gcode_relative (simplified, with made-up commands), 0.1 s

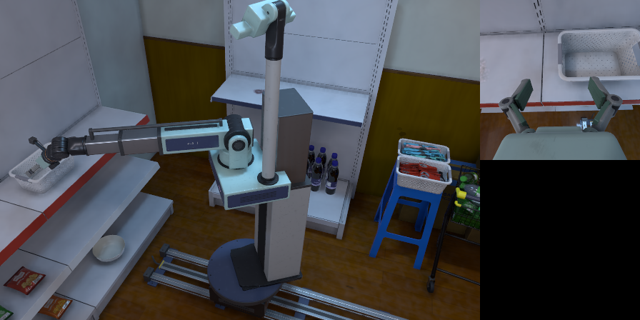R 896 -166 550, 63 -44 -64, -57 -82 0, 96. Base. Camera 378 1376 1621, -20 -77 -60, -97 25 -1

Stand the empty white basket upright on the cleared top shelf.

M2
